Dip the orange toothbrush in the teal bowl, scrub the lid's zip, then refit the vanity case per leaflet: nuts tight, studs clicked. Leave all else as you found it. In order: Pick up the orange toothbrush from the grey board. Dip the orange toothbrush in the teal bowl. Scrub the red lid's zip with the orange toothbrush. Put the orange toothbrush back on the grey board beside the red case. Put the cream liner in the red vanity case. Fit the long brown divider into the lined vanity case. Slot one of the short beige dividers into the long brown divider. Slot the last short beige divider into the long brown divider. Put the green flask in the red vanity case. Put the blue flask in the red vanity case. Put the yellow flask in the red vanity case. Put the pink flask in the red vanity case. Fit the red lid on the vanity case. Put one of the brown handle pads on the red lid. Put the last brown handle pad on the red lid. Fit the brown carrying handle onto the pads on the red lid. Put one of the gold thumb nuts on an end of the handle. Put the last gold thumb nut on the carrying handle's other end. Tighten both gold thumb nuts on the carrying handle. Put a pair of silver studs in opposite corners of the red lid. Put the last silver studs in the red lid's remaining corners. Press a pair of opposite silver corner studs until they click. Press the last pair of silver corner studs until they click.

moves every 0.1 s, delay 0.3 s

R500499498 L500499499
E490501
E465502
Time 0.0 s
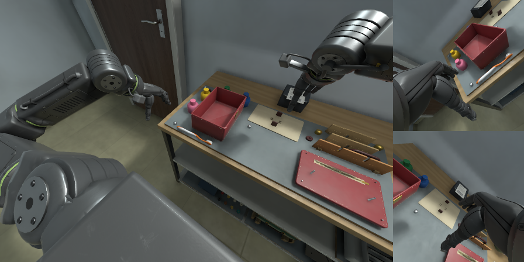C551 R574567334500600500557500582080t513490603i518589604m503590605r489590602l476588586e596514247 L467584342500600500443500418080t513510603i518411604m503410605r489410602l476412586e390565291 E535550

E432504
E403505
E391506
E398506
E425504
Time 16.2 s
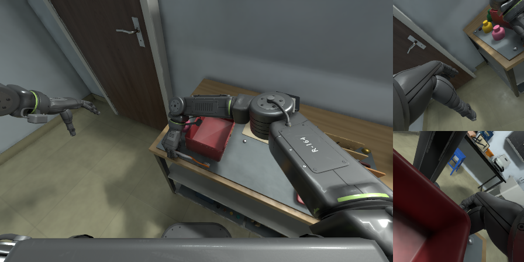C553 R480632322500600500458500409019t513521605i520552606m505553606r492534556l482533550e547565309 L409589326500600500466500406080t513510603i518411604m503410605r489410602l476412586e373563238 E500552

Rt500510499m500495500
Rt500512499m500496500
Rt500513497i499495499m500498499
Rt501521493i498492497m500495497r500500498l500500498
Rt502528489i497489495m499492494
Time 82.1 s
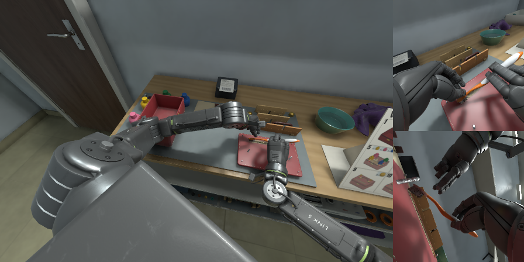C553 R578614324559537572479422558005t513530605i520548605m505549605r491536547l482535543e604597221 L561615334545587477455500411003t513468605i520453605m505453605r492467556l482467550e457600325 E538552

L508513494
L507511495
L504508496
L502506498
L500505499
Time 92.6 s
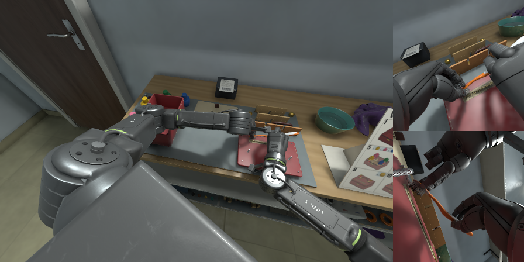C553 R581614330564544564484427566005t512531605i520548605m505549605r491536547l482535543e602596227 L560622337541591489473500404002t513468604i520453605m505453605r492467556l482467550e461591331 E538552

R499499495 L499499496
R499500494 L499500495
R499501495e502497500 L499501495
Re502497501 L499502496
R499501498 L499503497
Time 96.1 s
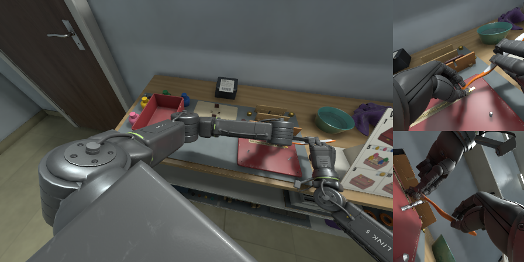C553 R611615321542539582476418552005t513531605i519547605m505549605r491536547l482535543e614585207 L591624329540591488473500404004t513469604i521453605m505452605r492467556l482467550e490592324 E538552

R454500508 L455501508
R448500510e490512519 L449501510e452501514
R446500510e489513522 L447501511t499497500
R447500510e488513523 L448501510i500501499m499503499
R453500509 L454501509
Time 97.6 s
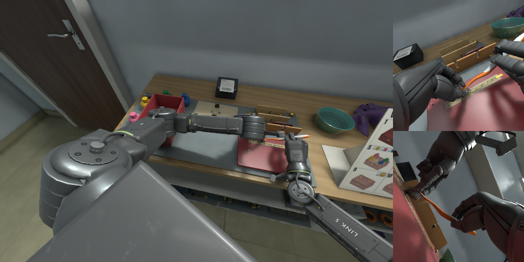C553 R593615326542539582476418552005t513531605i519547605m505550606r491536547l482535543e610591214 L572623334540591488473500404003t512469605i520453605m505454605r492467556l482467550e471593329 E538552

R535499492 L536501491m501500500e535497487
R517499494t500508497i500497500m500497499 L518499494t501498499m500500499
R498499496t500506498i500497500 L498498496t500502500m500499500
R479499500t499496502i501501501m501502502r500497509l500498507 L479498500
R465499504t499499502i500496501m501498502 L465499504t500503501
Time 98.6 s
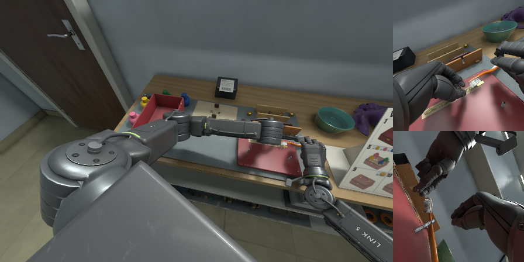C553 R601614323542539582476418552000t513535605i520544606m506544606r491533555l482533549e613587209 L580624330541591489473500404003t512468605i520453605m506453605r492467556l482467550e483593326 E538552

Rt500504499m500498499r500500497 L495500500
Rt500503499r500500498
Ri500498499r500501500
Rr500500501l500500501
Ri500498499
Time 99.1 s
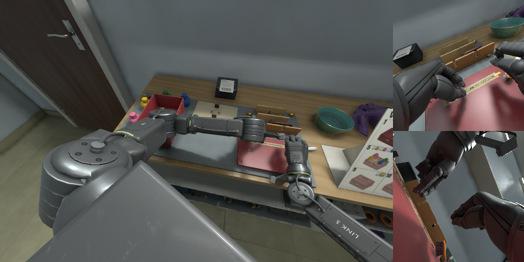C553 R591615325542539582476418552000t512536605i520543606m505543605r491534553l482533548e610590214 L570624333541591489473500404003t512468605i520453605m506453605r492467556l482467550e471594329 E538552

Rt501505498i499497499m500498499
Rr500500499l500500499
hold
Rm500497499
Rr500501499
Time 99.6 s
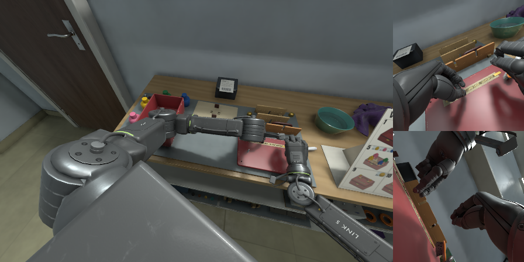C553 R591615325542539582476418552000t513537604i520543606m505543605r492534554l482533548e610590214 L570624333541591489473500404003t512468605i520453605m506453605r492467556l482467550e471594329 E538552

R501499499498500501500i499498499m500498499 L498495499
R505497500494499503500t500497500i500504500m500504500r500500501 L496484500e499489507
R511494500490497506500t500488500i501511500m500512500l500500501 L491473502501501500500e495475516
R515492500485496509500t500484500i501514500m500515500r500500502 L485467504502504502500e489462522
R518491500483495511500i500513500r500500502l500500501 L479467506503509504500e482454524
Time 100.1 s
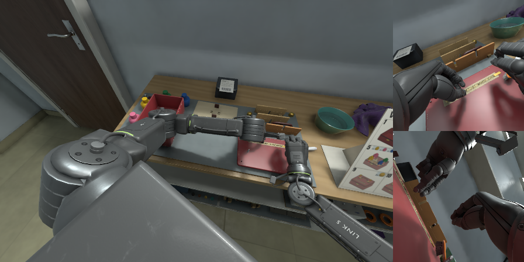C553 R591615325542541581476419553000t513536604i520543606m505543605r492535552l482533547e610590214 L570623332541591489473500404003t512468605i520453605m506453605r492467556l482467550e471594329 E538552

R519490500481495511500l500500501 L473471509504514507500e475450522
R519491500481495512500l500500501 L468474511506517509500e469452518
R519492500480495512500r500500501 L464477513506519510500e465458512
R519495500480495512500l501500501 L464477513507520510500e464466507
R519499500480495512500 L464478513507520510500
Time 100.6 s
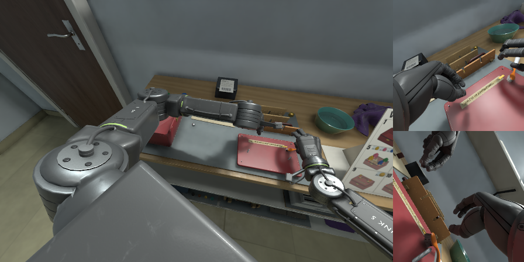C553 R598613326530563572483430569025t513521604i520558605m505558605r492534555l482533549e615581212 L562611335535593489463503407003t512468605i520453605m506453605r492467556l482467550e466579337 E538552

R520504501481495512500 L464478512507520510500
R520508501481495512500 L464478512507520510500
R520510501481495512500 L464478512507521510500
R520511501480496511500 L464478512507520511500
R521509501481496511500 L466479512507519510500
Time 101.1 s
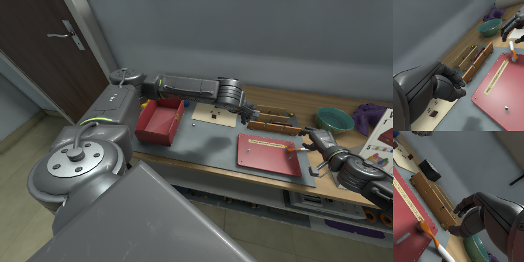C553 R605614326512584552487449585026t513520604i520559605m505559605r492534556l482533550e620562214 L547602341518598491438505422003t512468605i520453605m506453605r492467556l482467550e450565340 E538552

R520507501483497509500 L469481510506517509500
R516505500487498507500 L476484508505514507500
R509502500492499504500 L485490504
hold
L498499499500501501500
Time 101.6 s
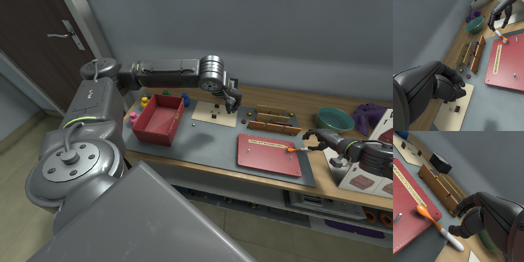C553 R613619325494596529488471595026t513520604i520559605m505559605r492534556l482533550e616544228 L532594346503600498418501442003t512468605i520453605m506453605r492467556l482467550e437557337 E538552

hold
hold
R501509498498499500500t500501500i500498500m500498500
R502518498497498500500t500503500 L500499499
R502524498497497501500t501508499i499496499m500496499r500500498l500500499
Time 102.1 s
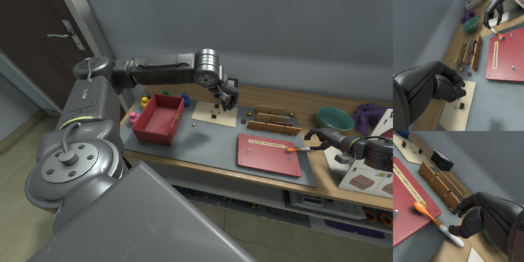C553 R615620326492597524488475596026t513520604i520559605m505559605r492534556l482533550e614540233 L529592347500600500415500447003t512468605i520453605m506453605r492467556l482467550e434556336 E538552

R501523499497498501500t500501500i500499500m500499500r500499500l500500501
R500520500t500504499i500497499m500497499r500500499l500500499
R499516500t499500500i500499500m500498500r500500501l500500501
R498511500t500503500i500496500m500496500
R499506500t500502501m500496501
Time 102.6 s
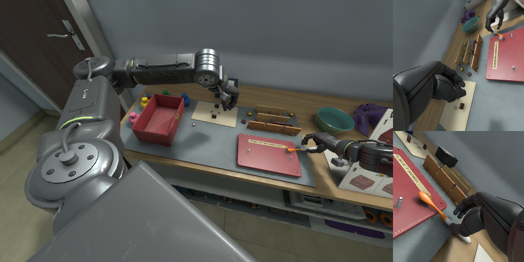C553 R615627325490598519486479597019t513524604i520556605m505556605r492534555l482533550e613544236 L530592347500600500415500447003t512468605i520453605m506453605r492467556l482467550e434556336 E538552

Rt500503501i500496501m500496501
Rt500503500i500496500m500495500
Rt500505500i500495500m500494500
Rt500501500i500494500m500499500
Ri500495500m500500499
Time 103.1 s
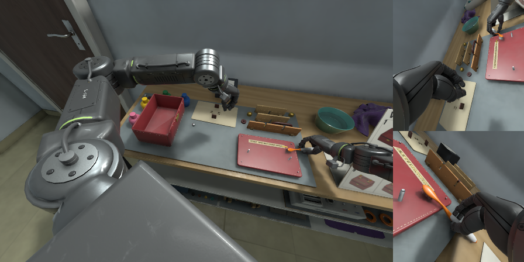C553 R615631326490598519486480597011t513527605i520552606m505551606r492534556l482533550e612548237 L530592347500600500415500447003t512468605i520453605m506453605r492467556l482467550e434556336 E538552

Rt500505498i499498499m500496498l500500499
Rt501511497i499497498m500494498r500500498l500500498
Rt501514496i499497498m499493498
R500500499t501513496i499496498r500500497l501500498
Ri499495498l501501498
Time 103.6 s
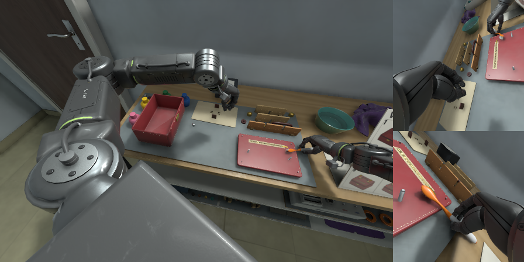C553 R615631326490598519486480597008t513527605i520547606m506548605r492534556l482533550e612548237 L530592347500600500415500447003t512468605i520453605m506453605r492467556l482467550e434556336 E538552

Ri499494498m500493497r500500498
Rr500500498l500500498
hold
Rr500500498l500500498
hold
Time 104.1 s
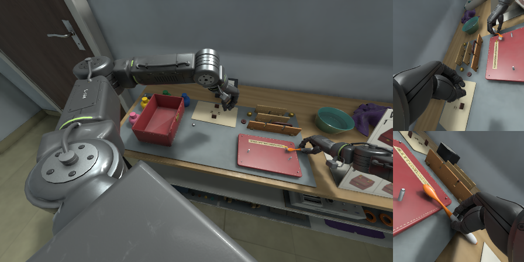C553 R615631326490598519486480597006t513529605i520548605m505548606r492534552l483534547e612548237 L530592347500600500415500447003t512468605i520453605m506453605r492467556l482467550e434556336 E538552

R500497499r500500498l500501498 L493499504
R500493499 L482499513
R498487499500498500500 L469499523
R495481500500496499500i499495498r500501499l500501499 L458500531
R490475501499494498500e498484502 L451499536
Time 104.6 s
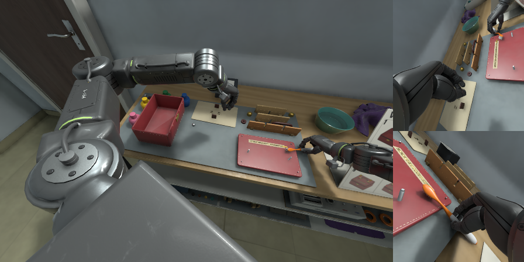C553 R615631326490598519486480597006t513529605i520548605m506548606r492534549l482534544e612548237 L528592348500600500415500447003t512468605i520453605m506453605r492467556l482467550e434556336 E538552

R486471502499491498500e497482501 L449499539
R482469501498488498500r499501499e497482501 L448499539
R478470500498485497500e496482502 L448499539
R473474498497483497500e496485502 L448499539
R470479495497481497500e496488502 L448499539
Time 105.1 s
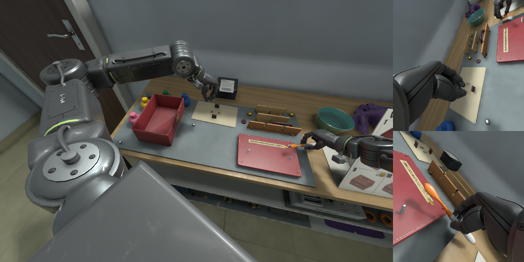C553 R612622326491598518478481596006t513529605i520548605m506548606r492535548l482535543e612542237 L511592362500600500415500447003t512468605i520453605m506453605r492467556l482467550e420554329 E538552

R468482493497479496500e496490503 L452499536
R467484493497478496500e496493504 L458499532
R467485492497478496500e496494505 L469499523
R467485492496478496500e496497506 L482499513
R467485492496478496500
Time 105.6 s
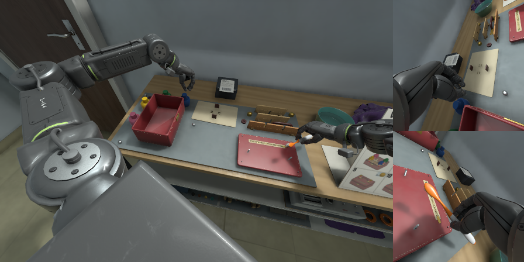C553 R600612325492599511452486587006t513529605i520548605m506548606r491535548l482535543e611535237 L489592378500600499415500447003t512468605i520453605m506453605r492467556l482467550e411552322 E538552

R467485492496478496500
R467485492497478496500
R466485492497478497500
R468486493497480497500
R472487493497482497500
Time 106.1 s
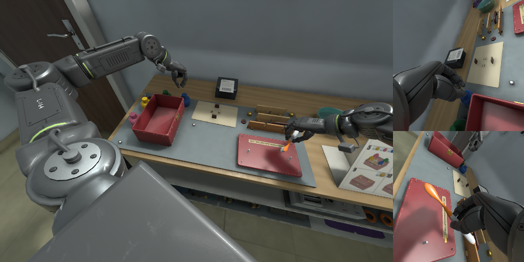C553 R586606322496600504427494568006t513529605i520548605m506548606r491535548l482535543e608532239 L483592383500600500415500447003t512468605i520453605m506453605r492467556l482467550e409552320 E538552

R480490495498487498500
hold
hold
R499499498
hold
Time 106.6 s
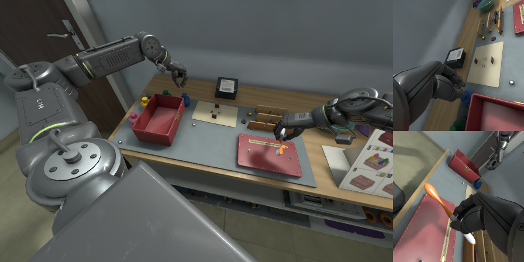C553 R575601320500600500411500546006t513529605i520548605m506548606r491535548l482535543e604528243 L483592383500600500415500447003t512468605i520453605m506453605r492467556l482467550e410552320 E538552

hold
B500501501
B500506510
B499516527
B497526544
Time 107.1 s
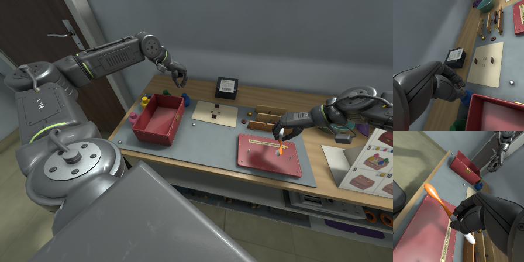C553 R574601319500600500411500545006t513529605i520548605m506548606r491535548l482535543e604527244 L483592383500600500415500447003t512468605i520453605m506453605r492467556l482467550e409552320 E538552

B496533555
B496534557
R499499499 B497530551
B498522538
B499511519
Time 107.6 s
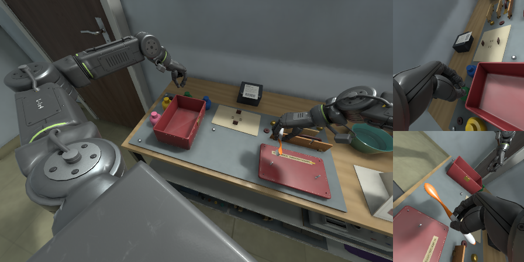C553 R574601319500600500411500545006t513529605i520548605m506548606r491535548l482535543e606527240 L483592383500600500415500447003t512468605i520453605m506453605r492467556l482467550e413552321 E538552

B501508513
Rt499512496i499496499m499492496r500501499 B502514524
B503525541
B504533553
B505535557
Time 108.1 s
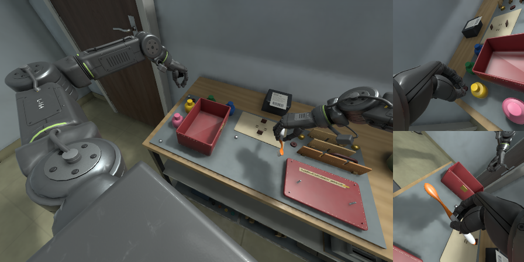C553 R574601319500600500411500546006t513529605i520548605m505548606r491535547l482535543e604528243 L483591383500600500415500447003t512468605i520453605m506453605r492467556l482467550e410552322 E538552

B504531551
B503522536
B501511517
hold
hold
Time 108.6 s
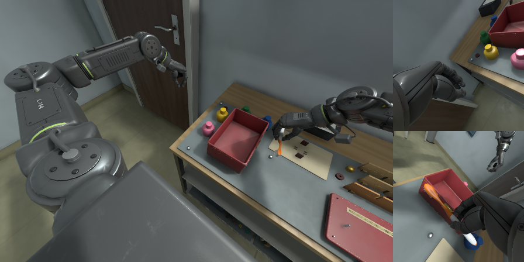C553 R574601319500600499411501545006t513529605i520548605m505547605r491536547l482535543e606527240 L483593383501600499415500447003t512468605i520453605m506453605r492467556l482467550e413552319 E538552

hold
hold
hold
hold
hold
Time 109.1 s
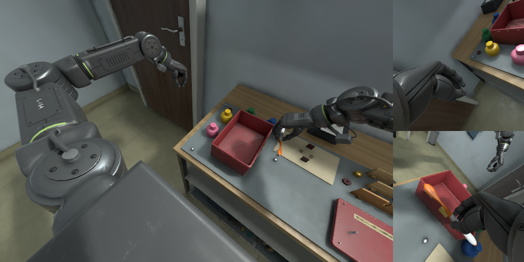C553 R574601320500600500411500545006t513529605i520548605m505547605r491536547l482535543e603527244 L483592384500600500415500447003t512468605i520453605m506453605r492467556l482467550e409552321 E538552

E498500
E483500
E455500
E421500
E395500
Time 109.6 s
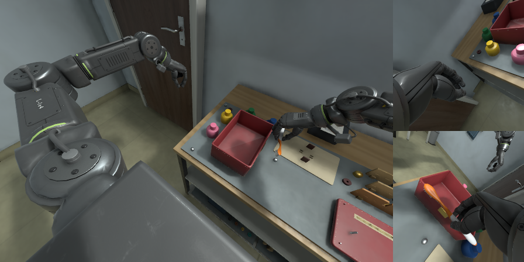C553 R574601320500600500411500545006t513529605i520548605m505547605r491536547l482535543e604527244 L482592383500600500416500446003t512468605i520453605m506453605r492467556l482467550e409552320 E538552

E386500
E396500
E424500
hold
hold
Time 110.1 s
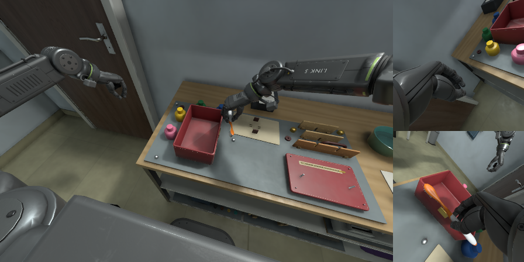C553 R526601343500600500400500501006t513529605i520548605m505547605r491536547l482535543e586527288 L416592359500600500448500415003t512468605i520453605m506453605r492467556l482467550e378552270 E512552

hold
hold
hold
hold
hold
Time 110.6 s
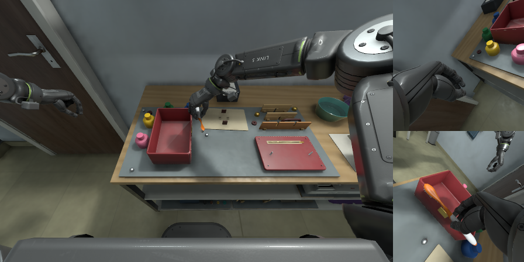C553 R503601345500600500402500481006t513529605i520548605m505547605r491536547l482535543e573527304 L392592340500600500466500406003t512468605i520453605m506453605r492467556l482467550e373552245 E500552

R496499492502495500500
R491499484503489499500
R485498477505483499500
R482497472506480499500
R481497470507478499500
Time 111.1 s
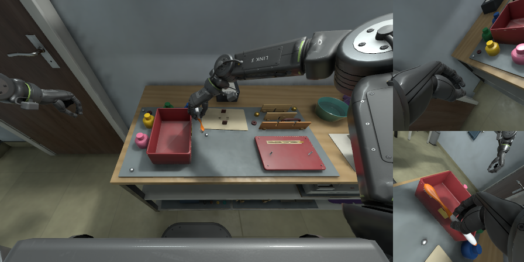C553 R502601344500600501402500478006t513529605i520548605m505547605r491536547l482535543e573527304 L392592339500600500466500406003t512468605i520453605m506453605r492467556l482467550e373552244 E500552

R481498469507478499500
R481498469506478499500 L501499499
R481498469506478499500
R481498469506477498500e485499502
R481498470507477498500e485502503
